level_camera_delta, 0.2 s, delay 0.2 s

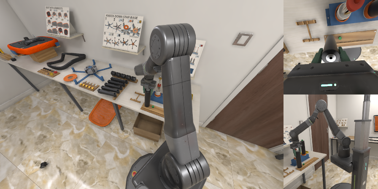R 51 573 581, 0 100 -1, 91 -1 -42, 51. Base. Camera 744, 0 72 70, 100 0 0

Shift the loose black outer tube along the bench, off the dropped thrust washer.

R540462483500500500489
